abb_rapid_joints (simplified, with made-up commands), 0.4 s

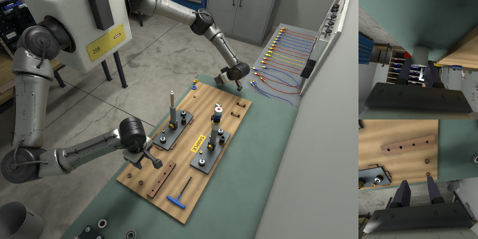R joints 34 50 -45 118 60 -101 51, 425 -275 159, 0 1 -100, 0 -100 -1, 40. L joints 57 44 -87 62 81 -106 4, 441 436 42, -68 19 -70, -27 -96 -1, 32. Torso joints 470. Base. Camera 754 -534 865, -33 54 -77, 86 51 -1
T_ROB_R: MoveAbsJ [33.5,50.3,-45.2,117.6,59.7,-100.8,50.8], v10, fine, tool0;
T_ROB_R: g_MoveTo 40.0;
T_ROB_L: MoveAbsJ [56.5,43.8,-87.0,61.5,80.8,-105.9,4.5], v10, fine, tool0;
T_ROB_L: g_MoveTo 32.4;
Set_torso [470.2];
Set_base [0.0,0.0,0.0];

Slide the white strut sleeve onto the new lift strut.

T_ROB_L: MoveAbsJ [56.9,44.4,-86.8,62.6,80.9,-106.6,4.9], v20, fine, tool0;
T_ROB_L: g_MoveTo 20.1;
Set_base [0.0,0.1,0.0];
